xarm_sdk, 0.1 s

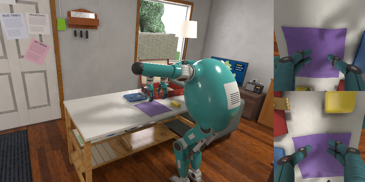R 347 134 88, -1 0 -100, -100 5 1, 42, tips 0 -30 145, 12 29 146, -12 29 147. L 358 288 90, 0 0 -100, 100 -5 0, 42, tips 0 30 145, 12 -29 147, -12 -29 147. Base. Camera -721 1227 684, 75 -56 -34, -58 -81 6
right.set_servo_cartesian([347.1, 134.2, 88.4, 179.4, -0.2, -92.7])
right.set_gripper_position(283)
right.move_thumb(0.0, -30.3, 145.5)
right.move_index(11.5, 28.8, 146.5)
right.move_middle(-11.5, 28.8, 146.7)
left.set_servo_cartesian([357.6, 287.8, 90.1, 179.9, 0.2, 87.3])
left.set_gripper_position(283)
left.move_thumb(0.0, 30.2, 145.2)
left.move_index(11.5, -28.9, 146.8)
left.move_middle(-11.5, -28.8, 146.9)
base.move(0.0, 0.0, 0.0)

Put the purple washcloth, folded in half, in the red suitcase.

right.set_servo_cartesian([338.8, 147.8, 76.1, 179.5, 0.0, -92.7])
right.set_gripper_position(281)
right.move_thumb(0.0, -30.4, 145.4)
right.move_index(11.5, 28.9, 146.4)
right.move_middle(-11.5, 28.9, 146.6)
left.set_servo_cartesian([348.2, 305.3, 76.2, 179.9, 0.2, 87.4])
left.set_gripper_position(284)
left.move_thumb(0.0, 30.3, 145.2)
left.move_index(11.5, -28.5, 146.7)
left.move_middle(-11.5, -28.9, 146.8)
base.move(0.0, 0.2, 0.0)
